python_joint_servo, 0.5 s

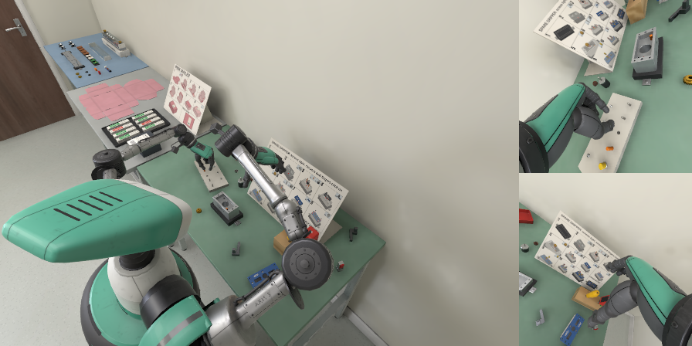R joints 123 19 -79 98 -97 99 -102, 429 40 415, 0 0 -100, 100 0 0, 96, tips 15 -12 123, 21 106 124, 4 106 125, -13 107 122, -28 104 102. L joints 51 79 -52 72 120 -67 -70, 470 493 97, 1 -2 -100, -63 78 -2, 6, tips 15 -31 124, 15 -62 126, 7 -42 73, -10 -40 66, -21 -38 59. Torso joints 299. Base. Camera 28 -443 1036, 45 55 -70, 77 -64 -1
right.servo_j([2.141, 0.325, -1.375, 1.712, -1.688, 1.736, -1.779])
right.gripper.move(0.096)
right.move_thumb(0.015, -0.012, 0.123)
right.move_index(0.021, 0.106, 0.124)
right.move_middle(0.004, 0.106, 0.125)
right.move_ring(-0.013, 0.107, 0.122)
right.move_little(-0.028, 0.104, 0.102)
left.servo_j([0.882, 1.387, -0.903, 1.259, 2.102, -1.170, -1.223])
left.gripper.move(0.006)
left.move_thumb(0.015, -0.031, 0.124)
left.move_index(0.015, -0.062, 0.126)
left.move_middle(0.007, -0.042, 0.073)
left.move_ring(-0.010, -0.040, 0.066)
left.move_little(-0.021, -0.038, 0.059)
torso.move(0.299)
base.move(0.000, 0.000, 0.000)

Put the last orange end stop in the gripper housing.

right.servo_j([2.143, 0.324, -1.374, 1.711, -1.686, 1.739, -1.780])
left.servo_j([0.994, 1.252, -0.957, 0.914, 2.048, -1.227, -1.321])
left.move_thumb(0.015, -0.032, 0.124)
left.move_middle(0.006, -0.043, 0.074)
left.move_ring(-0.010, -0.040, 0.065)
left.move_little(-0.021, -0.039, 0.059)
torso.move(0.298)
